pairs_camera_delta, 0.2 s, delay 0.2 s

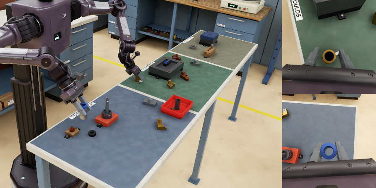R -240 72 1361, 52 82 25, -32 45 -83, 34. L -14 -116 2074, 43 53 74, 60 44 -66, 52. Base. Camera 964, 8 -86 -50

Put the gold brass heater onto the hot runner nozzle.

R: position x=+0 y=+0 z=+0 grip=-10 | L: position x=+0 y=+0 z=+0 grip=-45 | base forward=+0 left=+0 turn_left=+0.0
